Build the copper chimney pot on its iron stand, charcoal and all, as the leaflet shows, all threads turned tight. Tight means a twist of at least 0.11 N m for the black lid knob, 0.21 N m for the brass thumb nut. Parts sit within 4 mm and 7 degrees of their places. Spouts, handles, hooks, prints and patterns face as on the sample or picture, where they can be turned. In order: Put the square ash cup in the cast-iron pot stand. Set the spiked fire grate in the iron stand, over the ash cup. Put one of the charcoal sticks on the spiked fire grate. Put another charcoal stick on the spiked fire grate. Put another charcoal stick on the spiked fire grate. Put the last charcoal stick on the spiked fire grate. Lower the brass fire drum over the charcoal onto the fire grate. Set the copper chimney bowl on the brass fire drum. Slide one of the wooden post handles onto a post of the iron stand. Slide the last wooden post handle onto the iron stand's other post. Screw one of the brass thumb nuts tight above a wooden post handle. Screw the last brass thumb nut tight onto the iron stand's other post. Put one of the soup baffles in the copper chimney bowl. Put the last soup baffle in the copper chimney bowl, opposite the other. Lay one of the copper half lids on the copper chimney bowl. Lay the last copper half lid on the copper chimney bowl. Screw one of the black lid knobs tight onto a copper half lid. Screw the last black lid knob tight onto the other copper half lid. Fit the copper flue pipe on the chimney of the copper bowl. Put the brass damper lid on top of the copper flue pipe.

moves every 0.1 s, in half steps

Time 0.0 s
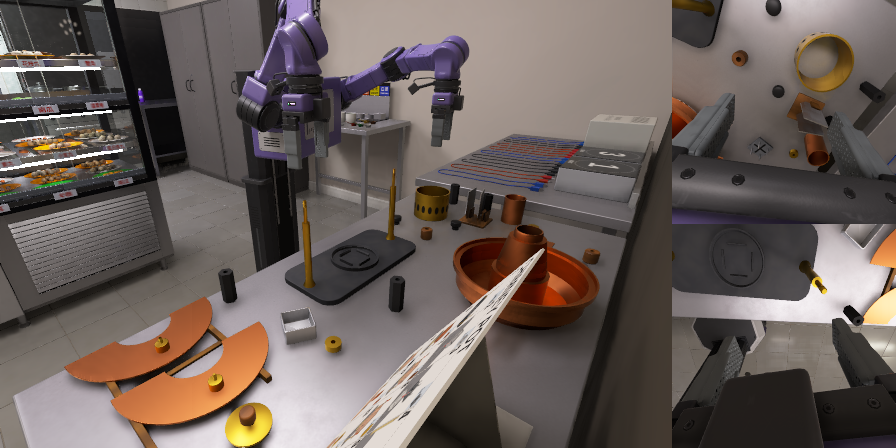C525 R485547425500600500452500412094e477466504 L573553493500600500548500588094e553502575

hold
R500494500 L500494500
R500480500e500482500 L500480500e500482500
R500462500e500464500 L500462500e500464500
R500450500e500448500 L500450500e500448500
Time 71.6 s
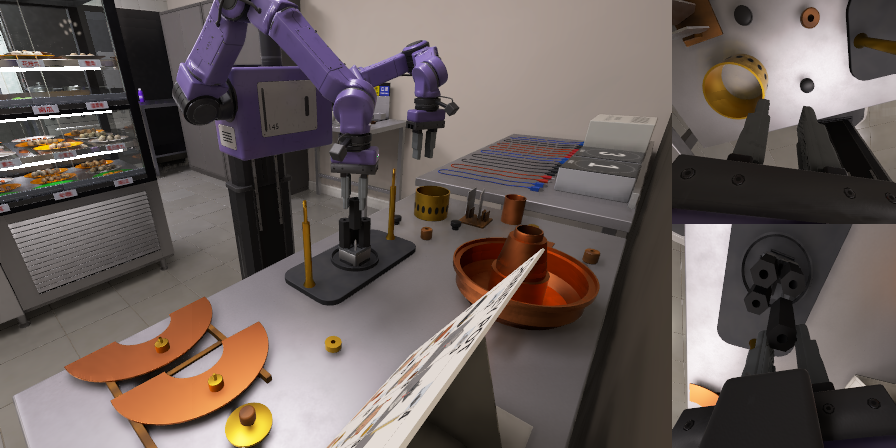C525 R509576429500600500597500476025e452469462 L561564495500600500406500465030e571496578

R500544498
R500536500
R500528500
R500526500
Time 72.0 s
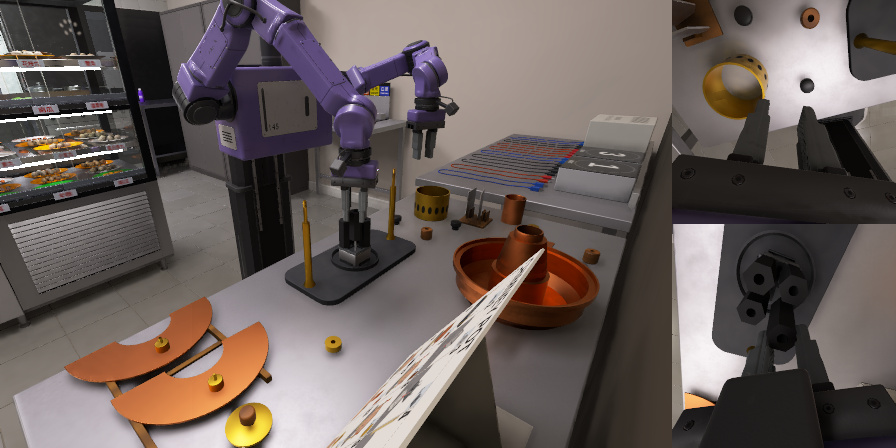C525 R509582429499600500597501475025e455472461 L561564495500600500406500465030e571496578

R500532500e504518478
R500538500
R500536500
R500528500
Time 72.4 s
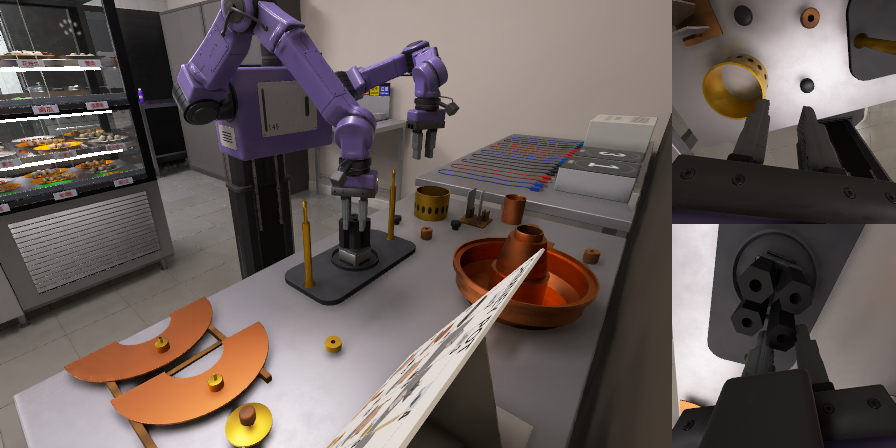C525 R509588428499600500597500475025e456475458 L561564495500600500406500465030e571496578

hold
hold
hold
hold
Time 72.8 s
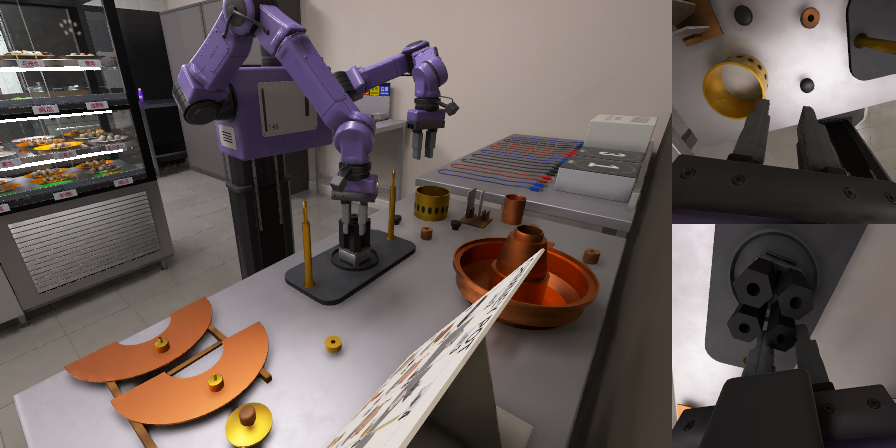C525 R509590429500600500597500475025e456476457 L561564495500600500406500465030e571496578

R498502500500500500510
R500502500500500500505
hold
R500500500
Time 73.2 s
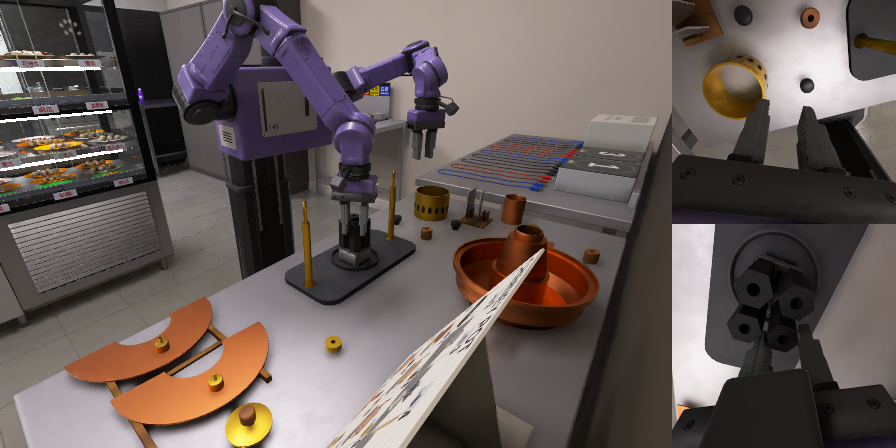C525 R509590429500600500597500475030e456476457 L561564495500600500406500465030e571496578

R498496500 L500502502500498500538
R498474500 L509512513500494500500
R494446497500504500500 L520526526500488500500
R475416490500516500500 L538546545500480500500
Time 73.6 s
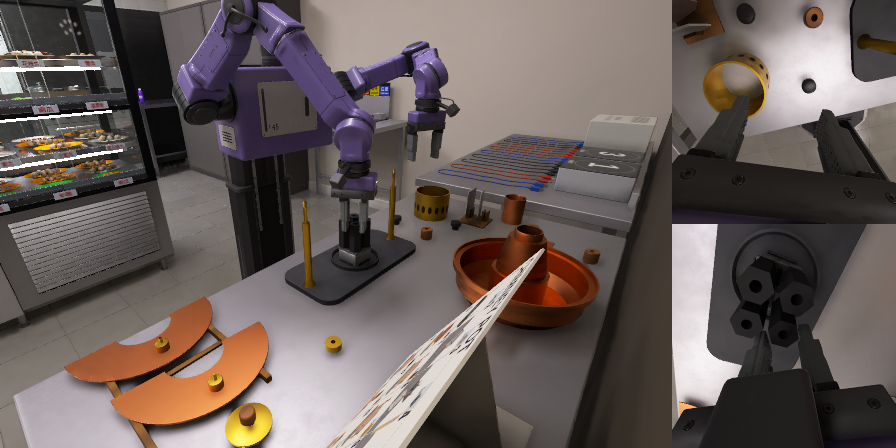C525 R508587428500600500597500475030e455474458 L563565497500600500407500463068e571497580

R452398482500528500500 L549560560500472500500
R432396474500538500500 L558572569500468498500
R419400467500546500500 L558572571500466498500
R413410465500550500500e432444532 L549564560502472498500
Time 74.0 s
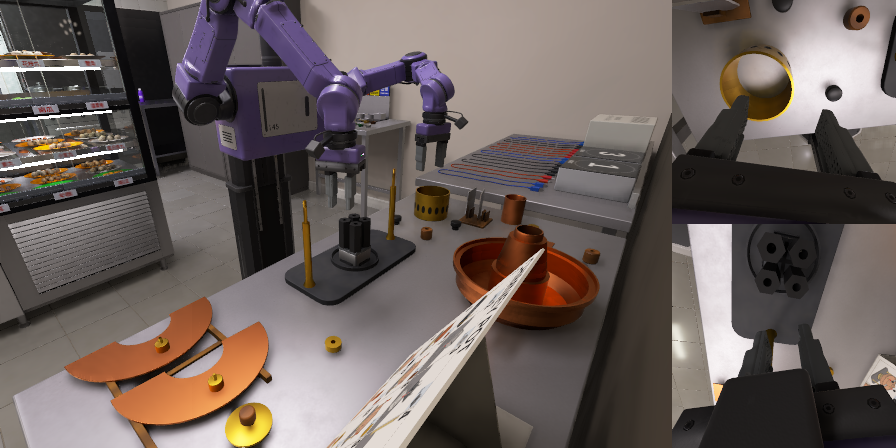C525 R499571425500600499591499458030e444464462 L571576507500600499415500448068e571505590

R409420463500552502500e437452533 L538548547502478500500
R409436463502552502500e444462531 L522530528502486500500
R409452463502552500500
R409470463502552500500
